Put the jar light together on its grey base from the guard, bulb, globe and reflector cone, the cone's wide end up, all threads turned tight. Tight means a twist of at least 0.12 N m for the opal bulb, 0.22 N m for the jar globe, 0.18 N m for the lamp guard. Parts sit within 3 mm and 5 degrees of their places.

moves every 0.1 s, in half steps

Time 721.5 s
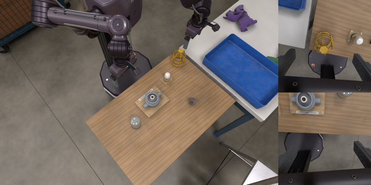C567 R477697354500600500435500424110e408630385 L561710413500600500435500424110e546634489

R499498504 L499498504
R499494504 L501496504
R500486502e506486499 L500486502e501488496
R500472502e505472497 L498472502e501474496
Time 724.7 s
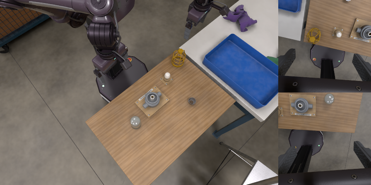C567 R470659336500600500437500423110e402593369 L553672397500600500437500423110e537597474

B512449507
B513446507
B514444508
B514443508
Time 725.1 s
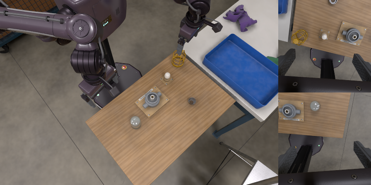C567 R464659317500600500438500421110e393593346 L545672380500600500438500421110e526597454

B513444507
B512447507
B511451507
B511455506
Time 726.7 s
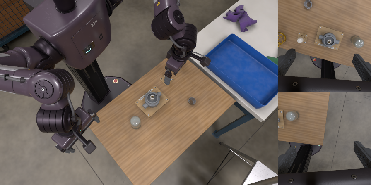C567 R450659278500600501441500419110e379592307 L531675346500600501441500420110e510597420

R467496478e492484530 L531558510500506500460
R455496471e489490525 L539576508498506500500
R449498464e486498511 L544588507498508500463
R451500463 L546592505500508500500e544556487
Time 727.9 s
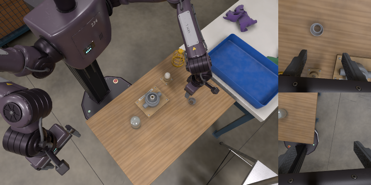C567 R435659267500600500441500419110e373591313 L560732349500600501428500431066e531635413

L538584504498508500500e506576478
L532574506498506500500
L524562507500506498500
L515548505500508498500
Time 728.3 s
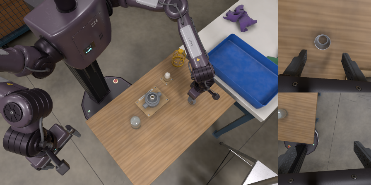C567 R436659267500600500441500419110e373591313 L567750349500600501424500435066e532649409

L507530503e495534485
L500518502e496526491
L501508504500502500500e496518493
Re510498498 Le496510493
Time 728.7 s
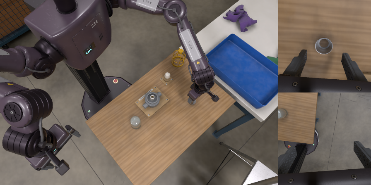C567 R435659267500600500441500419110e374591313 L568755350500600501422500437066e531654407

L498498502
hold
hold
hold
R499496504 L499496504
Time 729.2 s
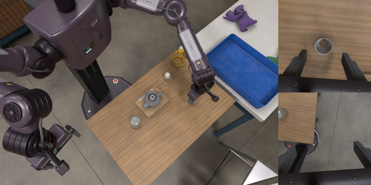C567 R435659267500600500441500419110e373591313 L568755349500600501422500437066e531654407

R499496506 L497494507
L497496507
hold
hold
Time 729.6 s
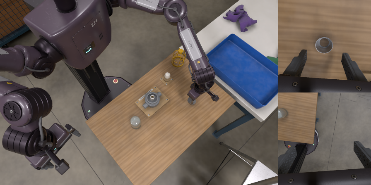C567 R435659267500600500441500419110e373591313 L568754350500600501422500437066e531654408

hold
L498514502
R499498504 L499530504
L499542504
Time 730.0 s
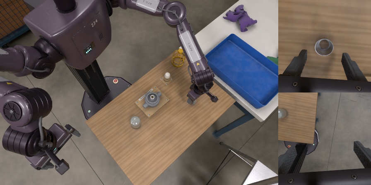C567 R435659267500600500441500419110e373591313 L568759350500600501422500437066e531656407

L499548504498500498500
L499544504
L498534502
L498522502
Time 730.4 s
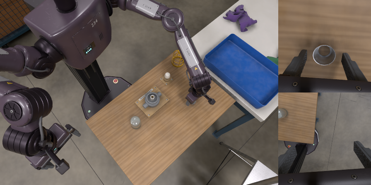C567 R436659267500600500441500419110e373591313 L568768350500600500422500437066e529663405

L498512502
L499504504
hold
hold
L498498502
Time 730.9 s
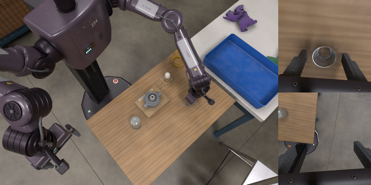C567 R435659267500600500441500419110e373591313 L568769350500600500422500437066e529664404

hold
L496498503500500500472
L499498504
L499498504
hold
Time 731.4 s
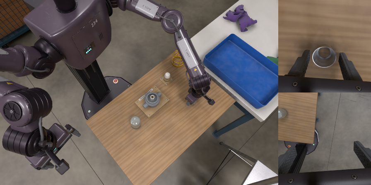C567 R435659267500600500441500419110e373591313 L568769350500600500422500437047e529664404

hold
hold
L498496502
L498484502500500500495
L495468503
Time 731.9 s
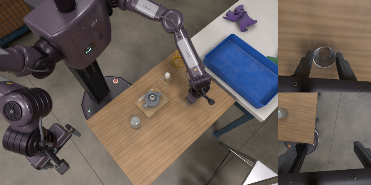C567 R435659267500600500441500419110e373591313 L568768350500600500422500437042e529663405

L483450506498502502500
L462440506499506504500e514452528
L438438507499508506500
L416444507498510509500
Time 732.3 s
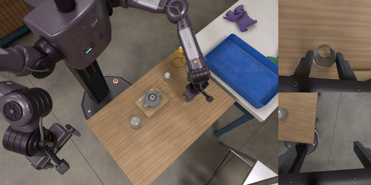C567 R436659267500600500441500419110e373591313 L560756350498600499420498440042e533653412

L406452508496512509500
L401458506496512509500
L399466507496512509500e505478525
L397470505496512509500
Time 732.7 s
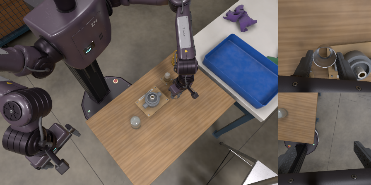C567 R435659267500600500441500419110e373591313 L539747351492600496415491448042e536647421

L399476505496510509500
L405482506496510509500
L415492506496512509500
L430502507496512509500
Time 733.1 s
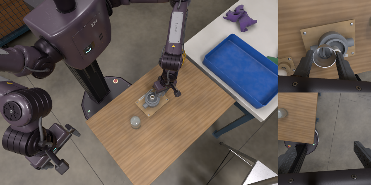C567 R435659267500600500441500419110e374591313 L518743351485599494412484456042e536647424

L450514504496510509500
L472522502495510507500
L488520502497508505500
L496514503496504503500
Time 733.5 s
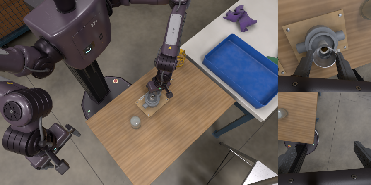C567 R436659267500600500441500419110e374591313 L511747351480598492410478463042e537650425

hold
L499502504
hold
hold
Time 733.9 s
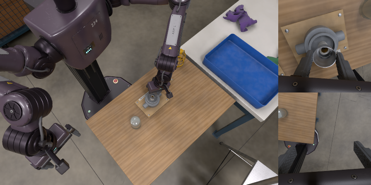C567 R435659267500600500441500419110e373591313 L511748352479597492410478464042e537651425

hold
hold
L500500502
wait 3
L500500500
L500504500
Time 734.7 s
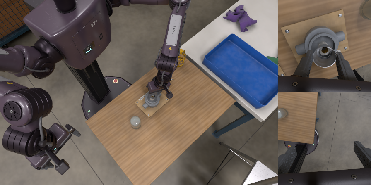C567 R435659267500600500441500419110e374591313 L511748351479597492410478464042e537651425

L498506502
L498506502e499500494
L496504501500500498500e496496489
L496500501501500496500
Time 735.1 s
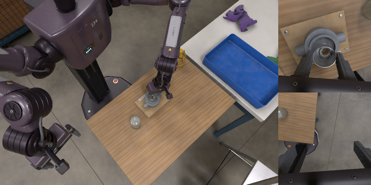C567 R436659267500600500441500419110e373591313 L511750351480598492409478464042e536651424

L496500501504500491500
L494500501505500487500
L494500501506500482500
L496502503506500480500
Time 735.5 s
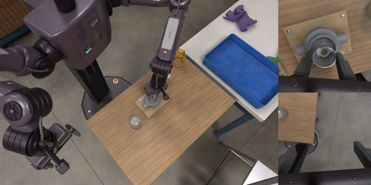C567 R435659267500600500441500419110e373591313 L510750351487599495408486463042e535650419

L498504502506500482500
L498506502505500487500
L498508502502500491500
L500510502
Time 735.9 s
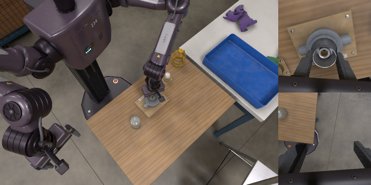C567 R435659267500600500441500419110e373591313 L509752351499600500407499463042e533649413

L500510502500500500500
L498510502
L498510502
L499510504
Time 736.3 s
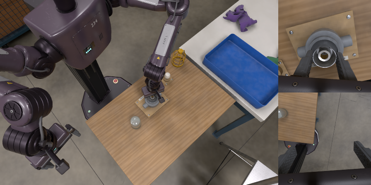C567 R436659267500600500441500419110e374591313 L509754351500600500407500463042e533651412

L499510504
L500508502
L500506502
L500504502
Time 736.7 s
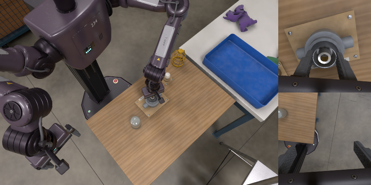C567 R435659267500600500441500419110e373591313 L510756351500600500407500463042e533652412

L498502502
hold
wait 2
L500500502500500500517
hold
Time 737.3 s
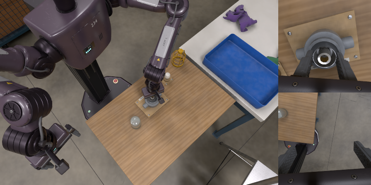C567 R435659267500600500441500419110e373591313 L510757351500600500407500463042e533652412

hold
hold
hold
hold
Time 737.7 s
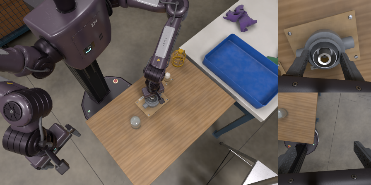C567 R435659267500600500441500419110e373591313 L510757351500600500407500463059e533652412

L499496504
L499484504
L501468504
L504450507500498500500e502468510
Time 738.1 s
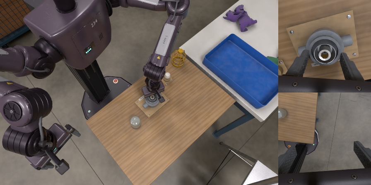C567 R435659267500600500441500419110e373591313 L510752351500600500407500463059e533651413

L508436517500494500500
L520430537500490500500
L535436558500488500500
L547460576500486500500
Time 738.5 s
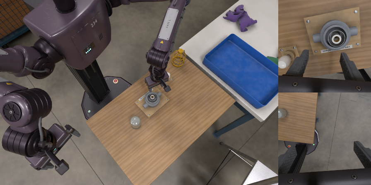C567 R435659267500600500441500419110e373591313 L515738360500600499410500455059e536643423

L553486587500486500500e511488592
L553506589500486502500
L552518583500486500500
L547530576502486500500
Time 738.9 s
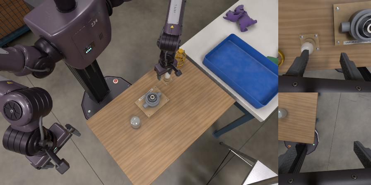C567 R436659268500600500441500419110e373591313 L527741379500600499416500446059e537642445

L538534566502486500500
L528534547500488500500
L519532533500488500500e497510517
L510526518
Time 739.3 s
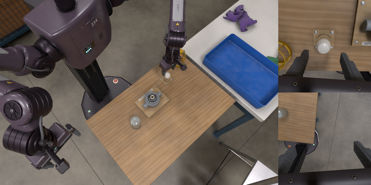C567 R436659268500600500441500419110e373590313 L533747388499600500421500439059e536646454

L503516505500494498500
L498508502
hold
hold
hold
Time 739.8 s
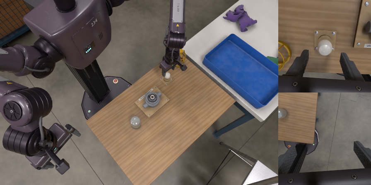C567 R436659267500600500441500419110e373590313 L533750389500600500423500437059e536647454

L498514502
L498532500
L498546500
L500550500
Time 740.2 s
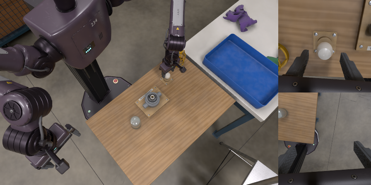C567 R436659268500600500441500419110e373590313 L533756388500600500423500437059e537650453

L498544502
L498534502500500500500
L498524502
L498514502
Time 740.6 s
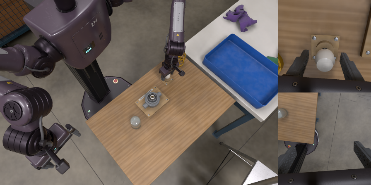C567 R436659268500600500441500419110e373590313 L533765389500600500423500437059e537654450

hold
hold
hold
L500498500500500500470
hold
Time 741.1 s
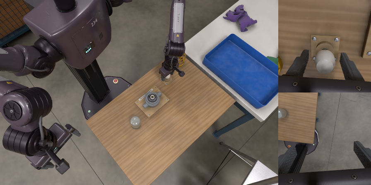C567 R436659268500600500441500419110e373590313 L533765389500600500423500437059e537655450

hold
L498500502
hold
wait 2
L498500502500500500495
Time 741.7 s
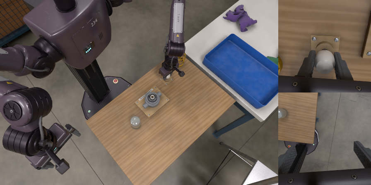C567 R436659268500600500441500419110e373590313 L533765388500600500422500437034e537655450

L498492502
L498476502e500486502
Re505500495 L495458495e500476500
L488442484e501472494
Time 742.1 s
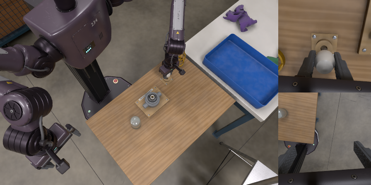C567 R436659268500600500441500419110e373590313 L532759388500600500423500437034e537652451

L477436466e501476477
L461438443e504478452
L450446429500500500500e504482432
L446454417e501480418
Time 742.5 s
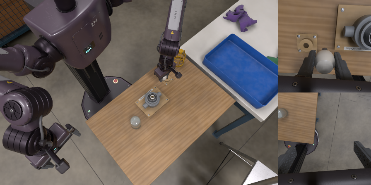C567 R436659268500600500441500419110e373591313 L524746374500600500423500437034e538647442

L446466419e496488413
L449470421e490492414
L450478429e485494419
L459488439
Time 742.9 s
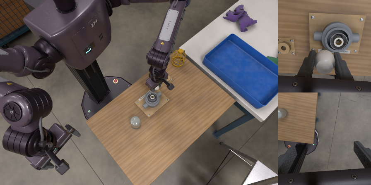C567 R435659267500600500441500419110e373591313 L513741357500600500422500437034e536644423

L468502456
L480518474
L489524488
L497520496
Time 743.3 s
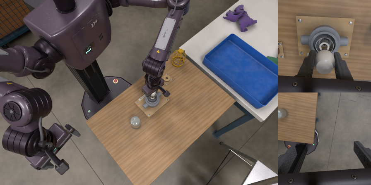C567 R435659267500600500441500419110e373591313 L509744351500600500422500437034e534647415

L500510502
hold
L499500504500498500500
hold
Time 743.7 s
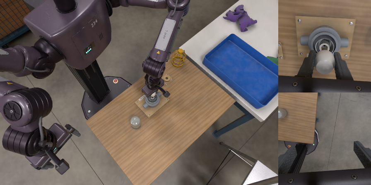C567 R435659267500600500441500419110e373591313 L509745351500600500423500436034e534648414

hold
L500498502
L500500502
L500502500
L500504502
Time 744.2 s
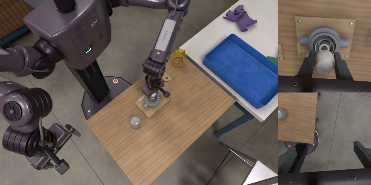C567 R435659267500600500441500419110e373591313 L509746351500600500423500436034e534648414

L500506502
L498506502
L498506502
L499506504
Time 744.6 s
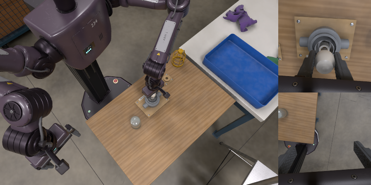C567 R435659267500600500441500419110e373591313 L510748351500600500423500436034e534649414

L499506504
L500504502
L500506502
L498508502
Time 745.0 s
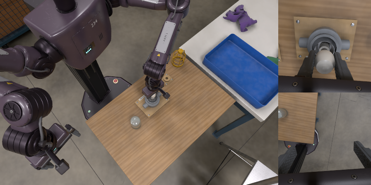C567 R435659267500600500441500419110e373591313 L510749351500600500423500436034e534650414

L498508502
L498508502
L498498502
hold
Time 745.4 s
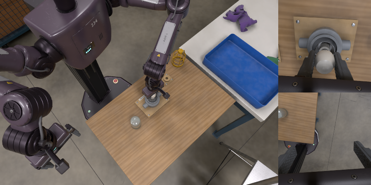C567 R435659267500600500441500419110e373591313 L510750351500600500423500436034e534650413

hold
hold
hold
hold
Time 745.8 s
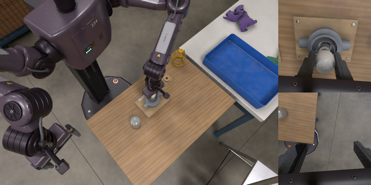C567 R435659267500600500441500419110e373591313 L510750351500600500423500436034e534650413

L498498502500546500500
L498498502500592500500
L498500502498606500500e494470491
L498500502500606500500
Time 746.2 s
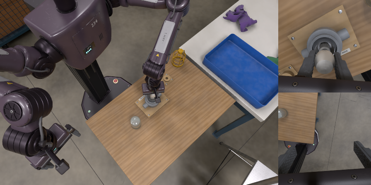C567 R435659267500600500441500419110e373591313 L510750351500600500401500486034e533646412

L498500502500606500500
L500500502500608500500
L500500502500608500500e488472484
L500500502500606500500
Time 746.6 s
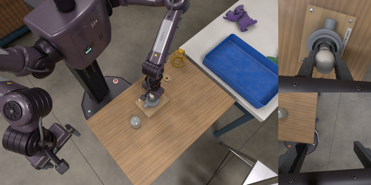C567 R435659267500600500441500419110e374591313 L509750351500600500422500563034e531640410

L500500502500606500500e487470484
L500500502500606500500
L500500502500608500500
L500500502500608500500
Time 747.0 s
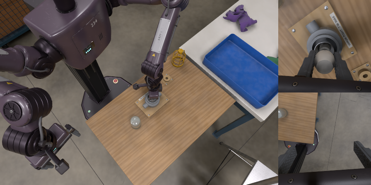C567 R435659267500600500441500419110e374591313 L509750351500600500493500600034e528634407

L500500502500606498500e492490489
L500500502500606500500e500502498
L500500502500608500500e500502498
L500500502500608500500e500502498
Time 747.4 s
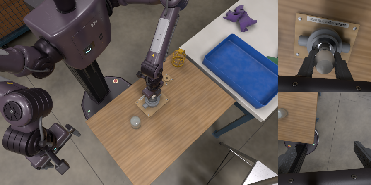C567 R435659267500600500441500419110e374591313 L509750351500600500576500565034e527633406

L500500500500606500500e502504500
L500500500498606500500e497500495
L500500500498608500500e500502498
L500500500500608500500e500502498
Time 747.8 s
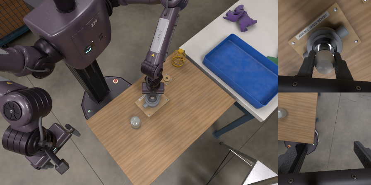C567 R435659267500600500441500419110e374591313 L510750351500600500600500499034e527633406

L500500500500606500500e500502498
L500500500498606500500e502504502
L498500500498608500500e502504502
L498500500500608500500e502506500
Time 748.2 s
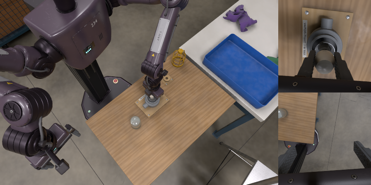C567 R435659267500600500441500419110e374591313 L510750351500600500568500426034e527633406

L498500500500608500500e502506500
L498500500500608500500e497498495
L498500502500606500500
L498500502500600500500
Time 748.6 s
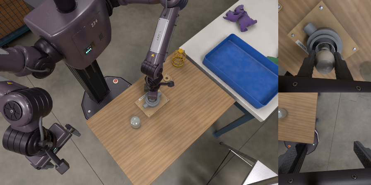C567 R435659267500600500441500419110e374591313 L510750351500600500483500402034e526631405

L498500502500562500500
hold
hold
L498500502500500500500
